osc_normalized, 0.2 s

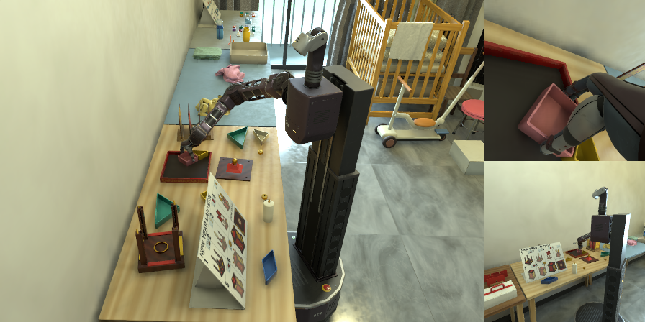R 458 -419 39, -3 -3 -100, 40 -92 1, 70, tips 12 -3 105, 20 80 107, 5 78 105, -8 36 47, -18 35 43. Base. Camera 820 1214 1226, -30 -75 -59, -93 36 2

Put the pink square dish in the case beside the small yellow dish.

[0.003, 0.002, 0.020, 0.000, 0.000, 0.000, -0.83, -0.002, -0.041, -0.004, 0.000, 0.020, -0.006, 0.000, 0.042, 0.000, 0.000, 0.000, 0.000, 0.000, 0.000, 0.000, 0.000, 0.000, 0.000]
